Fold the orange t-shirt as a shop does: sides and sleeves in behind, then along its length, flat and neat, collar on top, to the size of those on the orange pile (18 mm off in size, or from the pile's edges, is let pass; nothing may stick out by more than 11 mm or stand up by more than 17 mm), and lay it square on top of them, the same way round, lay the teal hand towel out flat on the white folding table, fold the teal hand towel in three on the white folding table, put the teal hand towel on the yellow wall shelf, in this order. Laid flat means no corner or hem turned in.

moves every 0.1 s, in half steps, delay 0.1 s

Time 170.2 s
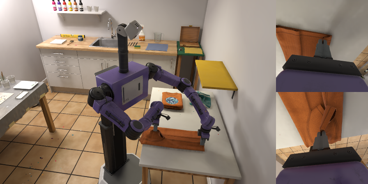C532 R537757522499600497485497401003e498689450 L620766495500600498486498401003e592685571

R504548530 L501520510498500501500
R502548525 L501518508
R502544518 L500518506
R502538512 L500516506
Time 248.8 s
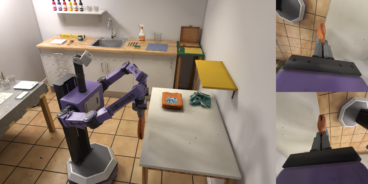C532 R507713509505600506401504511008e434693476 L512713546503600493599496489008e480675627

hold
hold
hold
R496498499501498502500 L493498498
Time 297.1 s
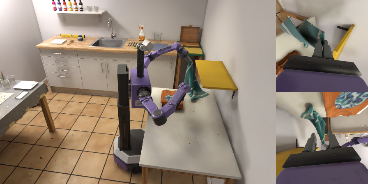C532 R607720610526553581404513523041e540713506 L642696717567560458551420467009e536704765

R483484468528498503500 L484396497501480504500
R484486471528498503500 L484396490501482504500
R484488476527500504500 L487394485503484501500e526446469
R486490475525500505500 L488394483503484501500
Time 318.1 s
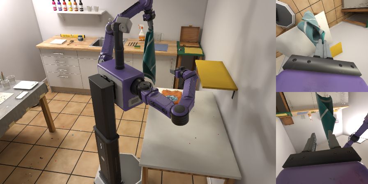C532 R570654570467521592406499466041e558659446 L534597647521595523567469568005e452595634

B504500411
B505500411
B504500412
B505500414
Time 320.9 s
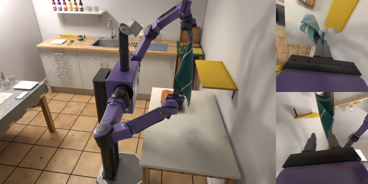C532 R565654488541521589409499542041e465659408 L592597568531595501595469501004e528595615

hold
hold
hold
hold
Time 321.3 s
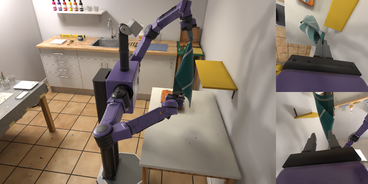C532 R565654488541521589409499542041e465659408 L592597568531595501595469501004e528595615

hold
hold
hold
hold
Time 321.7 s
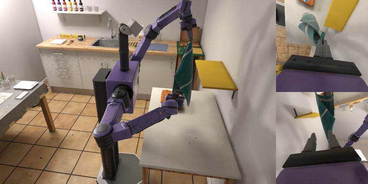C532 R565654488541521589409499542041e465659408 L592597568531595501595469501004e528595615

hold
hold
hold
hold
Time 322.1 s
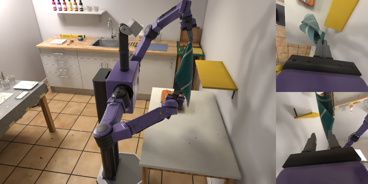C532 R565654488541521589409499542041e465659408 L592597568531595501595469501004e528595615

hold
hold
hold
hold
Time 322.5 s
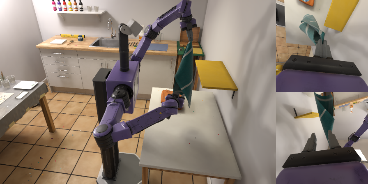C532 R565654488541521589409499542041e465659408 L592597568531595501595469501004e528595615

hold
hold
hold
hold
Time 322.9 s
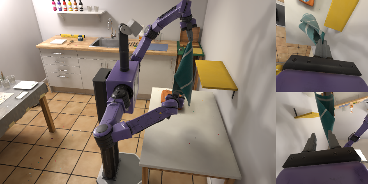C532 R565654488541521589409499542041e465659408 L592597568531595501595469501004e528595615

hold
hold
hold
hold
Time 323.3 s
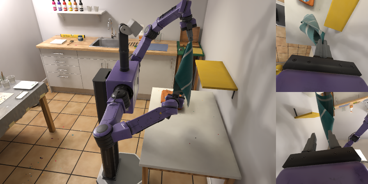C532 R565654488541521589409499542041e465659408 L592597568531595501595469501004e528595615

hold
hold
hold
hold
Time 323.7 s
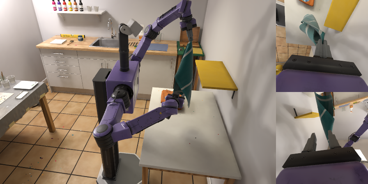C532 R565654488541521589409499542041e465659408 L592597568531595501595469501004e528595615

hold
hold
hold
hold
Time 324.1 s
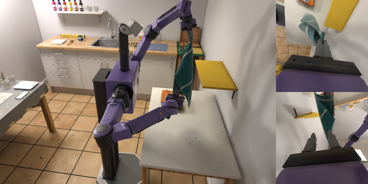C532 R565654488541521589409499542041e465659408 L592597568531595501595469501004e528595615

hold
hold
hold
hold
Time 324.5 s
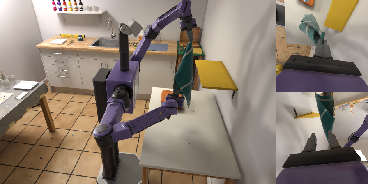C532 R565654488541521589409499542041e465659408 L592597568531595501595469501004e528595615

hold
hold
hold
hold
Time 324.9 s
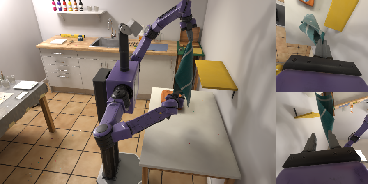C532 R565654488541521589409499542041e465659408 L592597568531595501595469501004e528595615

hold
hold
hold
hold
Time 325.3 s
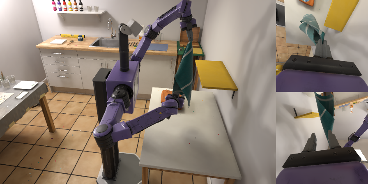C532 R565654488541521589409499542041e465659408 L592597568531595501595469501004e528595615

hold
hold
hold
R501504504 L500500500
R502508508500498500500 L500502500500498500500
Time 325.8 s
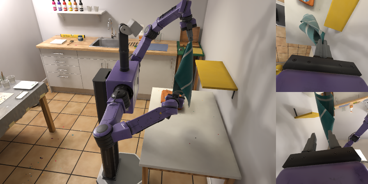C532 R565654488541521589409499542041e465659408 L592597568531595501595469501004e528595615

R504516513500496500500 L500504500500496500500
R506522519500494500500 L500506500500494500500
R509530527500492500500 L501508497500490500500
R511538534500490500500 L501510497500488500500
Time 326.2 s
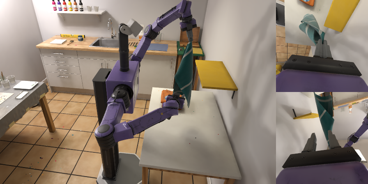C532 R565657490539521590408499540041e467659408 L592597568531595502595469503004e528595615

R513548540500488500500 L501512496501486502500
R515554546500488500500 L503514495501486502500
R518558549500486500500 L503516495499484503500
R519562553500486500500 L503516497498482501500
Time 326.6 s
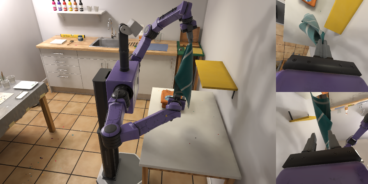C532 R567664497533521592406499534041e474658407 L593600567530595504595470511004e527595614

R520564555500486500500 L503516497498480501500
R518564555500486500500 L501516497500480500500
R518564555500486500500 L501518496500480500500
R517564553500484500500 L500518494500482500500
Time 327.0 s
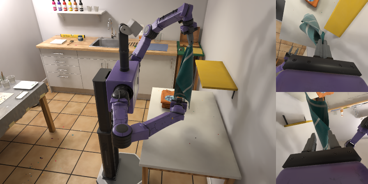C532 R571675505525521595403499526041e485658408 L593602567529595507593470521004e527595613

R517564553499484498500 L503516495499480503500
R517564553500484500500 L503516495499480503500
R518564555500486500500e573526523 L503516495499480503500
R520564555498486501500e569538526 L501518496498482501500
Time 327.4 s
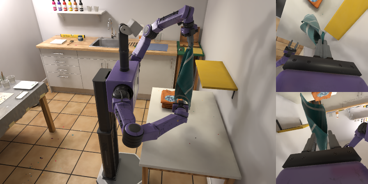C532 R574685514517520597401500517041e497659410 L593605566527596510590471531004e527594612

R517564553497486499500e567550531 L501518496498482501500
R517564553499484498500e564554534 L501518497500480500500
R517562553500486500500e558556536 L501516497500480500500
R519560551500486500500e555552539 L503516495500482500500
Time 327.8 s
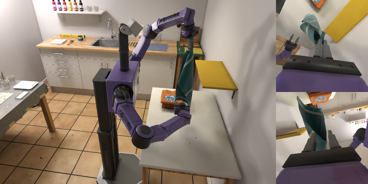C532 R577696523508521597400500508041e509666415 L594608565526596512587471541004e526594611

R517554545500488500500 L503514495498484501500
R513548540500488500500 L501512496499486503500
R511540534500490500500 L499510498499488503500
R509532529 L499508498500490500500
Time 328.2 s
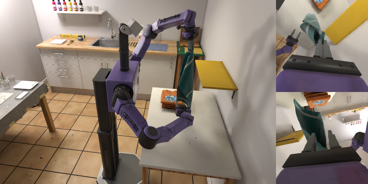C532 R579704530501521598400500501041e517674421 L594611564524596514583472548004e526594610

R507526521500496500500 L499506498500492500500
R505518515 L499504498500494500500
R502510508500498500500
hold
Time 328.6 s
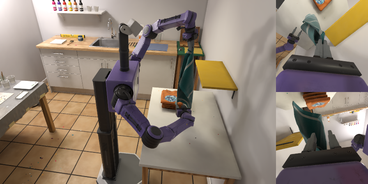C532 R580708534498520598400500498041e521677425 L594612564523596515581473552004e526593609

hold
hold
hold
hold
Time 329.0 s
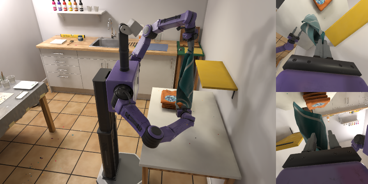C532 R581709534498521598400500498041e522677425 L594612564523596515581473552004e526593609

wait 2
R499502504500498500500
R500506506500494500500
R500512513500490500500
R502516518502486499500
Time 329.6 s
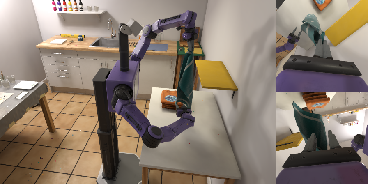C532 R581709534497521598400500497041e522677425 L594612564523596515581473552004e526593609

R504522526502480499500
R504528530503476501500
R505530534503474501500
R502530537503474501500
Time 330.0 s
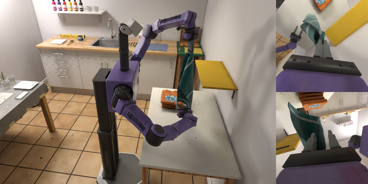C532 R581712538487520597401500487041e527679431 L594612564523596515581472552004e526593609

R500528540502478499500
R498526539502482499500
R494520540502488499500
R491516539500492500500
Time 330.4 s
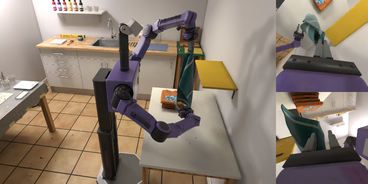C532 R581717544474518595404500474041e534682440 L594612564523596515581473552004e526593609

R490512539
R489508537500498500500
R490506533
R492504528
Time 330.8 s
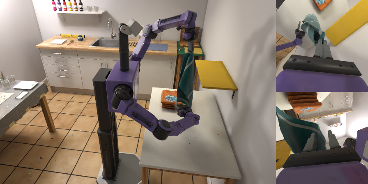C532 R580719550471518594405500470041e536684445 L594612564523596515581473552004e526593609

R494504521
R494502514
hold
hold
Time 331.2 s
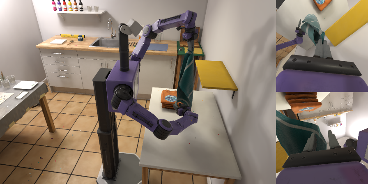C532 R579720554470518594405500470041e537685447 L594612564523596515581473552004e526593609

hold
R500500500
hold
hold
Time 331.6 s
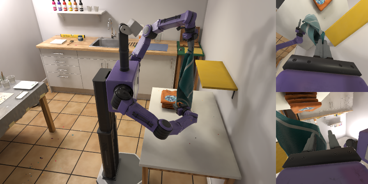C532 R578720554471518594405500470041e537685447 L594612564523596515581473552004e526593609

hold
hold
hold
hold
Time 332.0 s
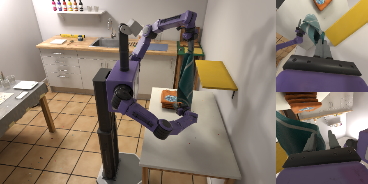C532 R579720554471518594405500470041e537685447 L594612564523596515581473552004e526593609

hold
hold
R496498506500500500493
R493496511500500500486
R493496511
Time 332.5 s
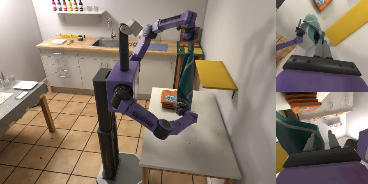C532 R578720554471518594405500470034e537685447 L594612564523596515581473552004e526593609

hold
hold
hold
R500500500500500500493
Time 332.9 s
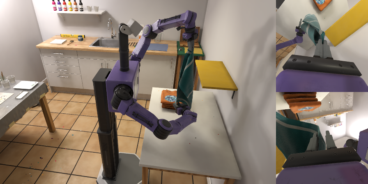C532 R578720556471518594405500470027e537685447 L594612564523596515581473552004e526593609

hold
hold
hold
R500500500500500500494
hold
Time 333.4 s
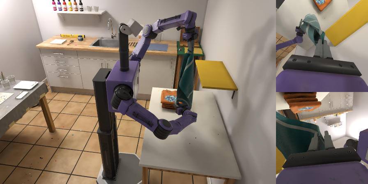C532 R578720556471518594405500470020e537685447 L594612564523596515581473552004e526593609

hold
hold
R498500501500500500494
hold
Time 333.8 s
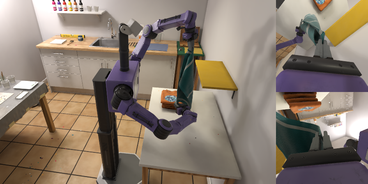C532 R578720556471518594405500470014e537685447 L594612564523596515581473552004e526593609

R500500500500500500503
hold
R500498500500500500495
hold
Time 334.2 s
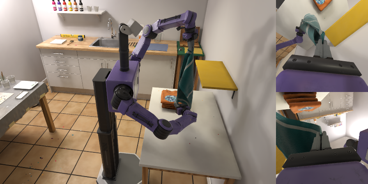C532 R578720556471518594405500470007e537685447 L594612564523596515581473552004e526593609

hold
R499500498
hold
hold
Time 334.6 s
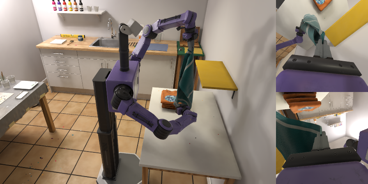C532 R578719556470518594405500470003e537685447 L594612564523596515581473552004e526593609

R500500500
hold
hold
hold
hold
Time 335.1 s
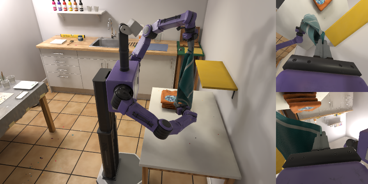C532 R578719556470518594405500470003e537685447 L594612564523596515581473552004e526593609

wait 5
R500498494497500499500 L500500500500498500500
R500496487496502499500 L500502500498498501500
R502492472491506497500 L500502500496496501500
R504488459487508498500 L503504501492494502500
R506482446482510495500 L503504501491492505500
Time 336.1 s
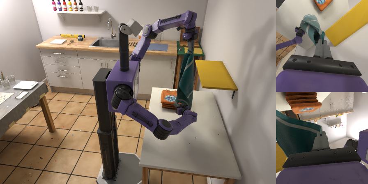C532 R578719553472521594404500472003e537683445 L594612564523596514580473553004e526593609

R504480436480510496500 L503504503489492506500e511508507
R506476429477512495500 L503504503489490506500
R507476424477512495500 L503504503489490506500
R507476424477514493500 L505504503489490506500
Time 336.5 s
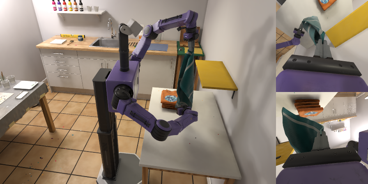C532 R579716543479532592402499478003e533677437 L595613565519598510578479558004e527594610

R505476425475514495500 L503506501487490506500
R507476424475514495500 L505508503487490506500
R509476424475514495500 L505512503487488506500
R509476424475514493500 L505516503486488509500
